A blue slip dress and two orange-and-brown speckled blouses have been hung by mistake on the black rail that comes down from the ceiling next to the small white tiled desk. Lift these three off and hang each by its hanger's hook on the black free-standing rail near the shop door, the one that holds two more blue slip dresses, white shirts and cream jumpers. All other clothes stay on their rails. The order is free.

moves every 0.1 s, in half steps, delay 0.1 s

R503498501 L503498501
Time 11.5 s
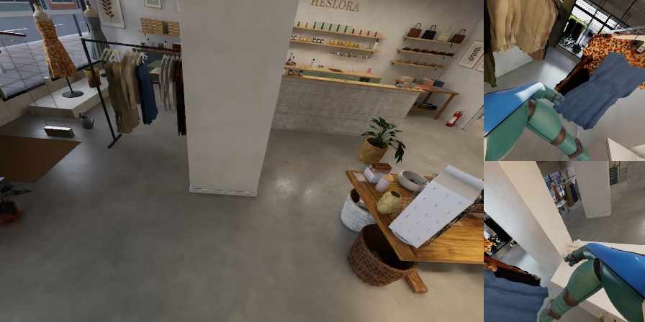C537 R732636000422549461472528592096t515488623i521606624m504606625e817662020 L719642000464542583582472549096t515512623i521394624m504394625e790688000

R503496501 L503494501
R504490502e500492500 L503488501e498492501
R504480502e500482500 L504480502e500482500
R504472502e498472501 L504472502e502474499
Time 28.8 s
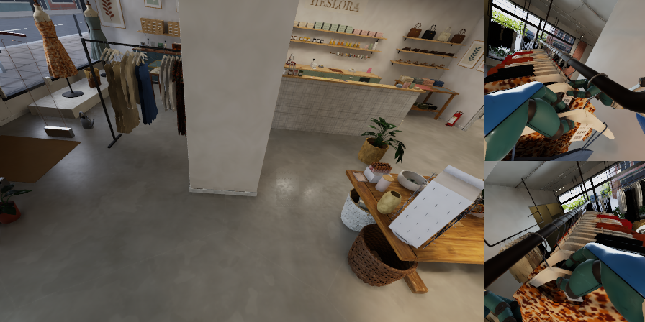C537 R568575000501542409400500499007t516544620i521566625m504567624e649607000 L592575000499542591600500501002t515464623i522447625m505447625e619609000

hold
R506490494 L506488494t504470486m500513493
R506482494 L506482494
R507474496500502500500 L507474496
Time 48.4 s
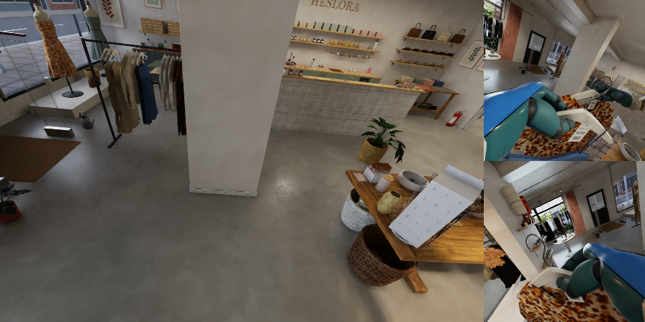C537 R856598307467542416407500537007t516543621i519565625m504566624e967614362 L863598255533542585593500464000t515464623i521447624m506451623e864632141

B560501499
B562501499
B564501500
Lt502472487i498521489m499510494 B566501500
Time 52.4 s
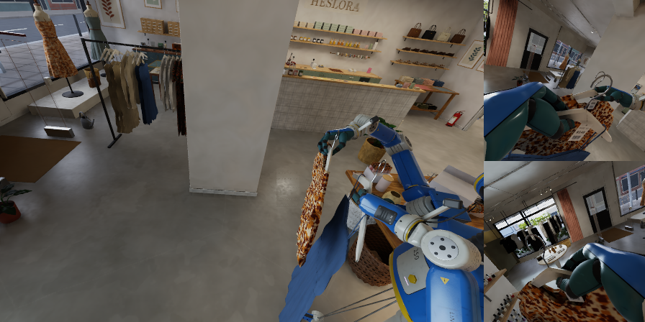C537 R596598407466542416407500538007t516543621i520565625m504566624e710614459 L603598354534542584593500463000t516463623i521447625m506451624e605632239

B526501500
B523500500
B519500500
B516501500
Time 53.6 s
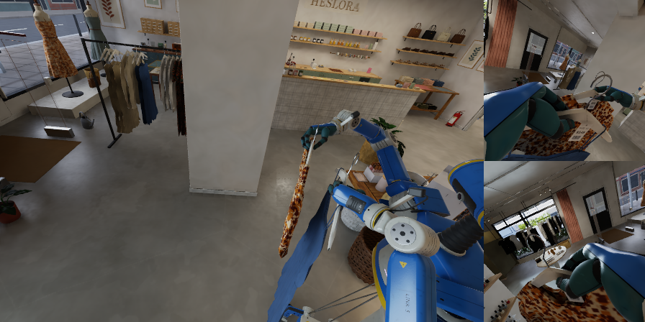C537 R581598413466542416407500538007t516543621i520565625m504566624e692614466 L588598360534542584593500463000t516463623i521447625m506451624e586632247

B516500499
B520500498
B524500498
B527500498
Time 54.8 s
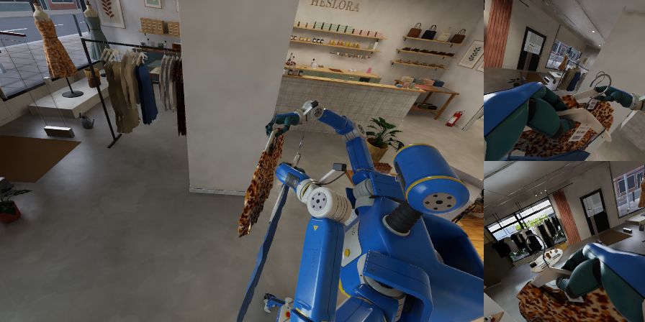C537 R545598431464542417408500540007t516543621i520565625m504566624e661614480 L550598378536542583592500460000t516464623i521447625m506451623e549632263

B554500495
B556500495
B559500495
B560500495
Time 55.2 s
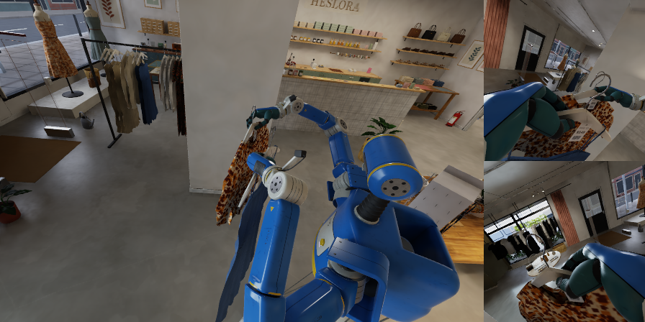C537 R524598442463542418409500541007t516543621i520565625m504566624e641614489 L529598389537542583591500459000t516464623i521447625m506451623e527632274

B564501494
B565501494
B566501494
B568500494
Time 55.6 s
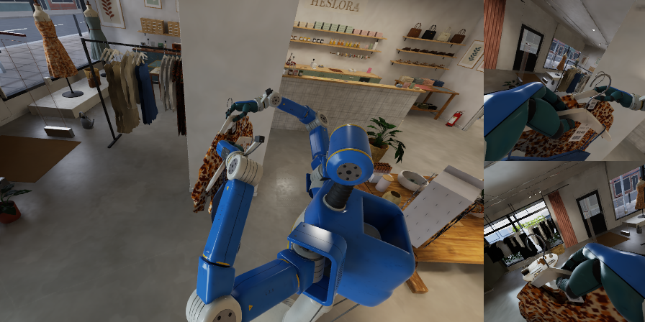C537 R500598455461542418410500543007t516543621i520565625m504566624e618614500 L504598403539542582591500458000t516464623i521447625m506451623e500632287

B571500494
B571500494
B572501493
B573501493
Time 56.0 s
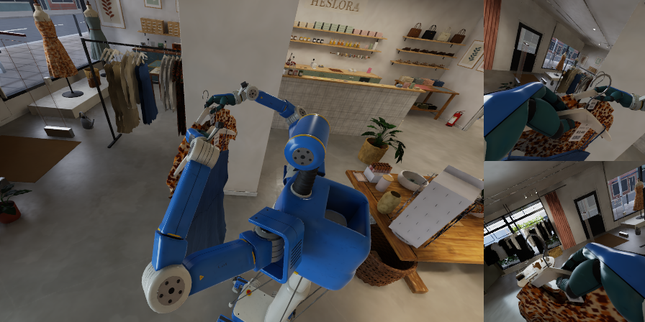C537 R474598470460542419411500545007t516543621i520565625m504566624e593614513 L477598418540542581590500456000t516464623i521447625m506451623e471632302

B576500493
B575500494
B576501494
B577501493
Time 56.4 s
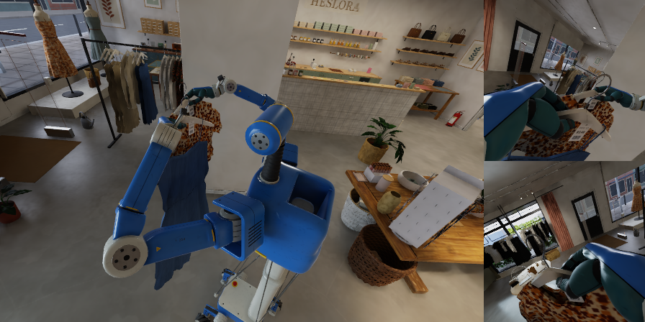C537 R443598489458542420412500547007t516543621i520565625m504566624e560614531 L445598436542542580589500454000t516464623i521447625m506451623e433632323

B577500493
B577500493
B576500493
B575501493
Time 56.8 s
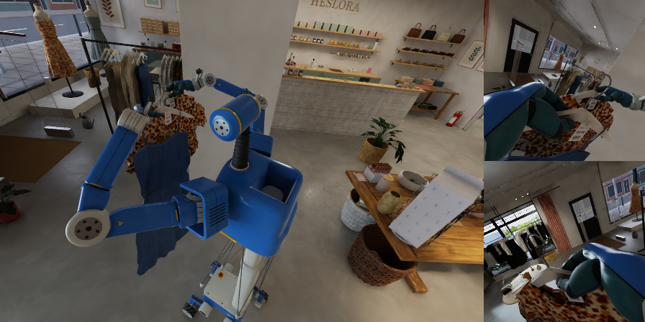C537 R418598505456542421412500548007t516543621i520565625m504566624e540614542 L419598452544542580588500452000t516464623i521447625m506451623e409632336

B576501493
B576501494
B574500494
B574500493
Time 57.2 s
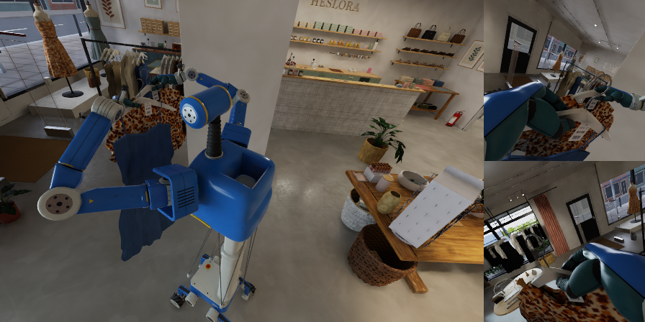C537 R392598522455542422413500550007t516543621i520565625m504566624e514614557 L392598470545542579587500450000t516464623i521447625m506451623e379632354

B571500493
B572501494
B570501494
B568500494
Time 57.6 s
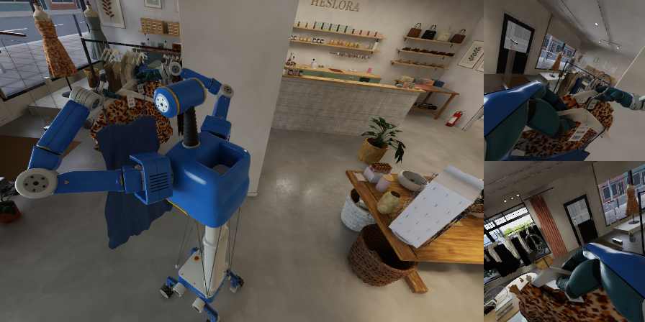C537 R366598540453542422414500552007t516543621i520565625m504566624e489614573 L365598488547542578586500449000t516464623i521447625m506451623e350632372

B566500494
B564501494
B562501495
B560500495
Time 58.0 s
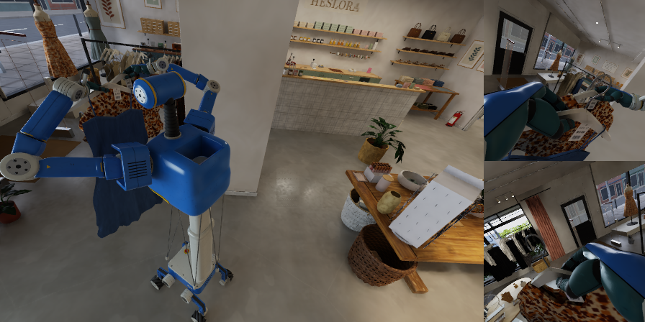C537 R343598557452542423415500553007t516543621i520565625m504566624e466614587 L341598504548542577585500447000t516464623i521447625m506451623e324632389

B558500495
B556500495
B553501495
B550501495
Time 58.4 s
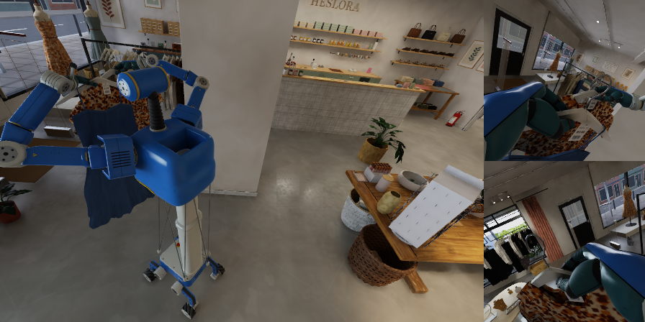C537 R321598573451542424416500555007t516543621i520565625m504566624e442614603 L318598521549542576584500446000t516464623i521447625m506451623e296632408

B547500496
Lt501472487m499509494 B545500496
B542500496
Lm500507495 B538501497
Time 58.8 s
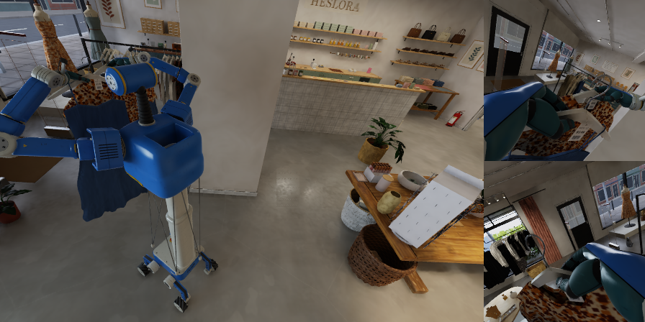C537 R308598584450542425417500556007t516543621i520565625m504566624e431614611 L304598531550542576583500445000t515463623i521446625m504451623e283632418

Lm501501499 B535500497
B532500497
Lm501505497 B530500498
B526501498
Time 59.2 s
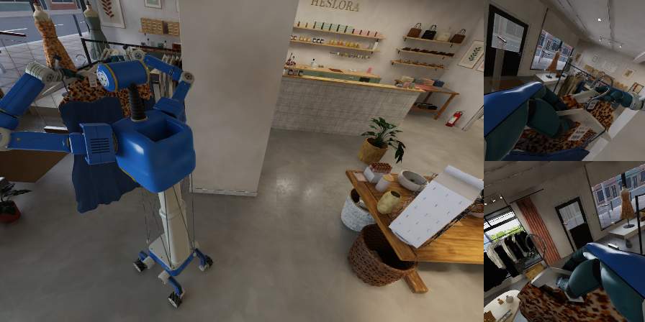C537 R295598594449542425417500556007t516543621i520565625m504566624e416614621 L291598541551542575583500444000t514463623i521446625m503450624e266632429

Rt505523488i501477491m500494498 B522500498
B519500498
B515500498
Ri498479492m500493498 B511500499
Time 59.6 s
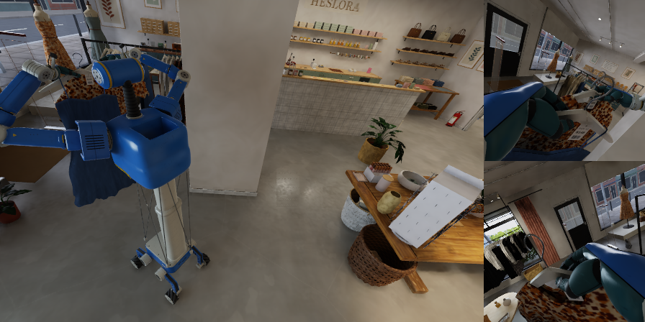C537 R288598599449542425418500557008t517543621i523565625m503567624e410614626 L284598547551542575582500443000t514463623i521446625m504449624e259632435

B508500500
B505500500
hold
hold
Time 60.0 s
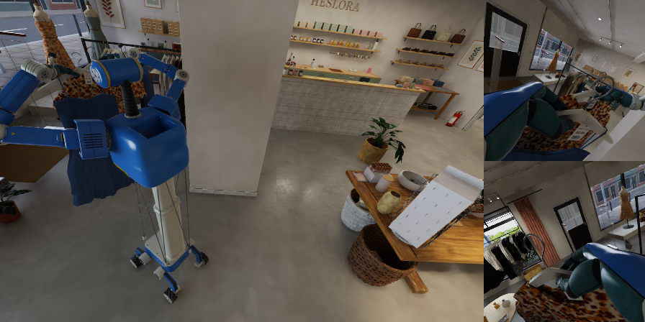C537 R286598600449542426418500557008t517543621i522565625m503567624e408614627 L282598548551542575582500443000t514463623i521446625m504449624e257632436

hold
B502501499
B505502498
B508504496
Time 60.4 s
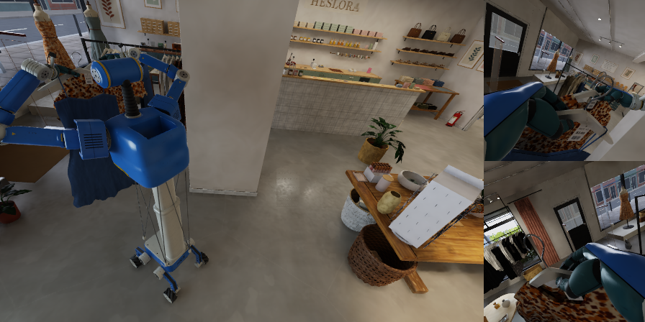C537 R287598600448542426418500557008t517543621i522565625m503567624e408614627 L283598548551542575582500443000t514463623i521446625m504449624e257632436

B512506494
B516508492
B520509490
Lm501507496 B524511489
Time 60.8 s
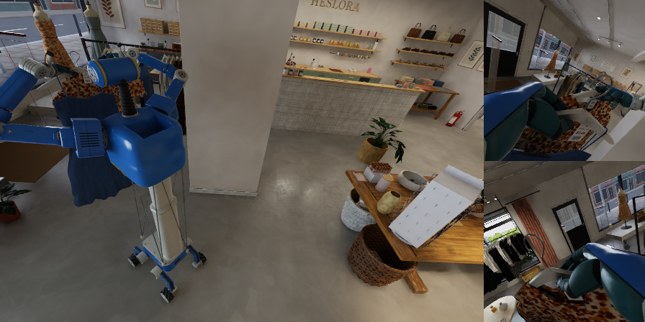C537 R283598604447542427419500559008t517543621i522565625m503567624e404614628 L277598551553542574581500442000t514463623i521446625m504449624e250632440

B528512487
B531514485
B535515483
B538517482
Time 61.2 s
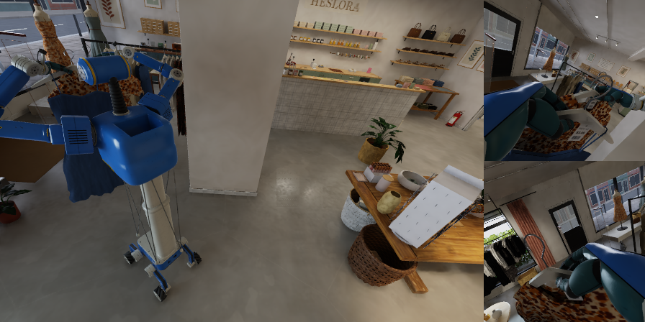C537 R272598611443542429422500563008t517543621i522565625m503567624e394614630 L264598559556542571578500438000t514463623i521446625m504450624e230632450

B541518481
B544520479
B548521477
B550522476
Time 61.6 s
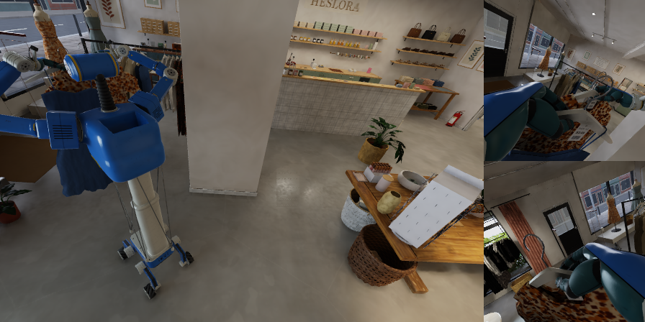C537 R261598620439542433426500567008t517543621i522565625m503567624e386614632 L250598569560542568575500434000t514463623i521446625m504450624e214632460

B552523475
B555524473
Rt506523488i498478491m501492497 B557525472
B560526472
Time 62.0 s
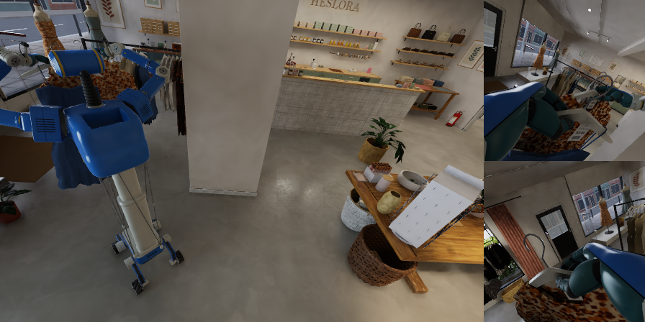C537 R244598636434542438432500573008t517543621i522565625m503567624e368614637 L228598586566542562569500427000t514463623i521446625m504450624e180632483

B561527471
B563528470
B565528469
B566528469
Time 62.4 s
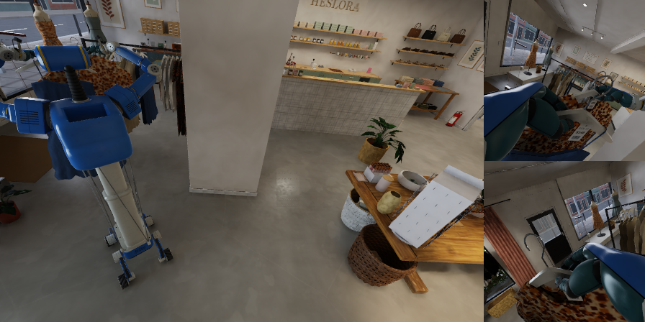C537 R228598655428543445439500579008t518543621i523565625m504566624e351614644 L207598606571542556562500421000t514463623i521446625m504450624e150632507

B567529468
B568530467
Lt504473487 B570530467
B570530467
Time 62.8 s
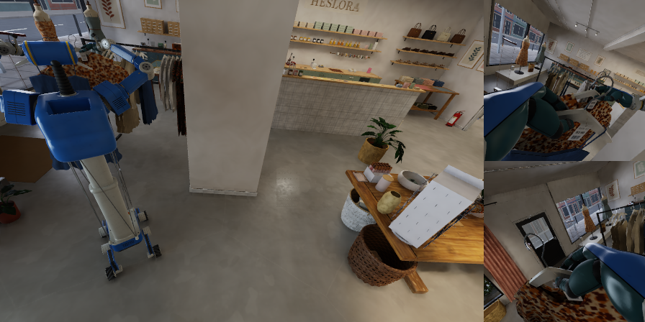C537 R214598673424543451446500584008t518543621i523565625m504566624e339614651 L190598626576542550555500416000t514463623i521446625m504450624e128632529

B570530466
B570530466
B570530467
B568529468
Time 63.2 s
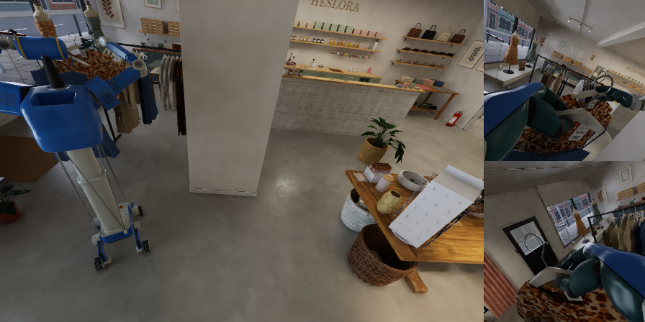C537 R198598699419543460456500590008t518543621i523565625m504566624e318614664 L169598655581542541545500411000t515463623i521446625m504450624e094632570

B569530467
B567529468
B566528469
B564528469
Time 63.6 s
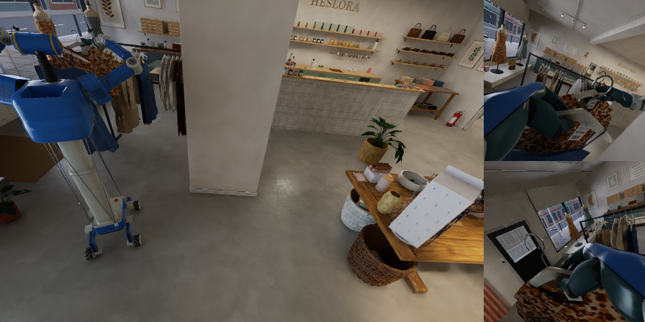C537 R189598720416543467464500593008t518543621i523565625m504566624e307614673 L156598679584542534537500407000t515463623i521446625m504450624e076632596

B564528469
B561527471
B559526472
B557525472
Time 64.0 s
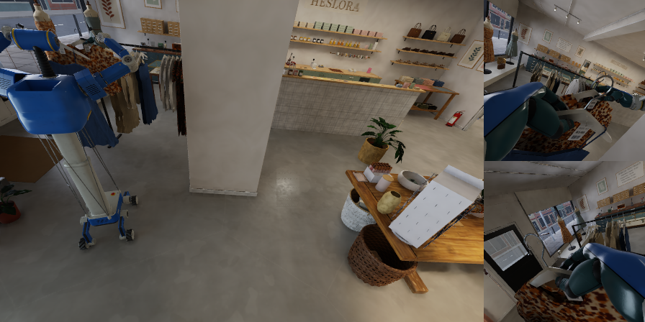C537 R181598743413543475472500596008t518543621i523565625m504566624e294614686 L144598705587542526528500404000t515463623i521446625m504450624e057632630

B555524473
Lt503474488i498523488m501507495 B552523475
B550522476
B547520478
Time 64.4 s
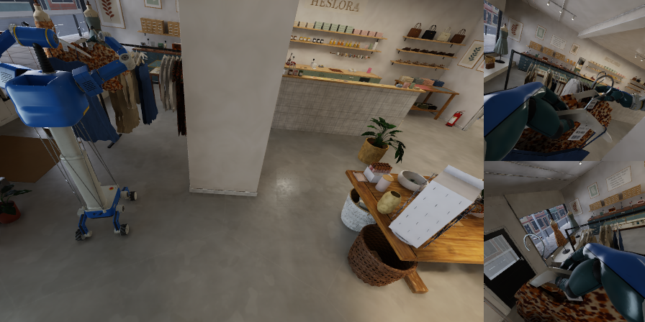C537 R175598765411543483481500598008t518543621i523565625m504566624e282614700 L135598731589542518520500402000t515463623i522446625m504450623e040632668

Li497521489 B544519479
B541519480
B538517482
B535515484
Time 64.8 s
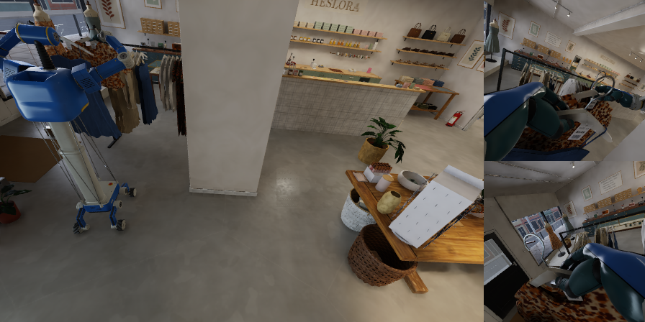C537 R173598780410543487486500599008t518543621i523565625m504566624e276614707 L131598747590542513514500401000t515463623i522446625m504450623e034632687

B530514486
B527513487
B523510488
B520509490
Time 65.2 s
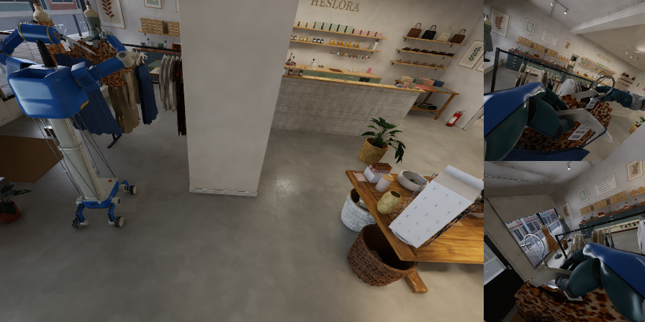C537 R171598792410543492491500600008t518543621i523565625m504566624e271614716 L128598762590542509510500400000t515463623i522446625m504450623e027632709

B516508492
B512506494
B508503496
B504502498
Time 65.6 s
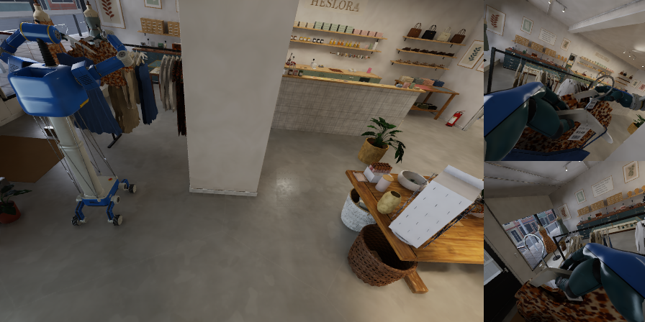C537 R171598797410543493493500600008t518543621i523565625m504566624e269614719 L127598767591542507508500400000t515463623i522446625m504450623e025632716

hold
hold
hold
hold
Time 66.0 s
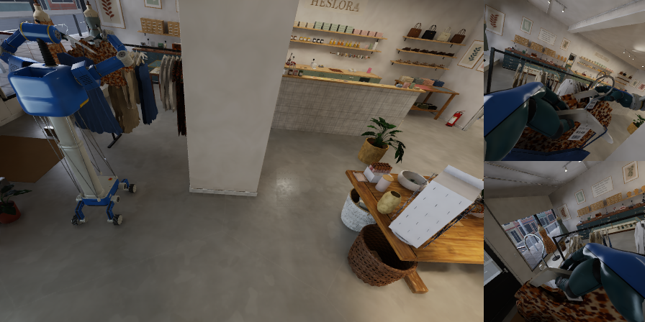C537 R171598796410542493493500600008t518543621i523565625m504566624e268614719 L127598767591542507508500400000t515463623i522446625m504450623e025632717

hold
hold
hold
hold
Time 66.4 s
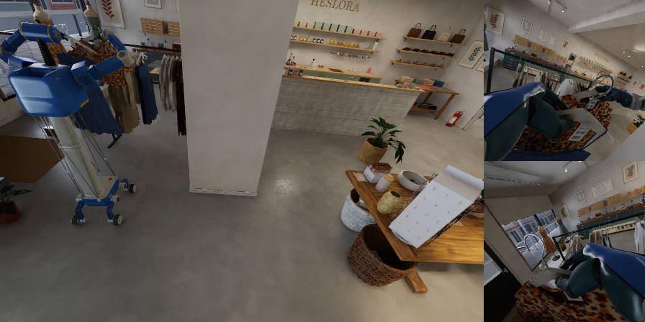C537 R171598797410542493493500600008t518543621i523565625m504566624e268614719 L128598767590542507508500400000t515463623i522446625m504450623e025632717

Rt504523488m501492496
hold
R501496494 L499496494
R504500500500502500500 L491500496
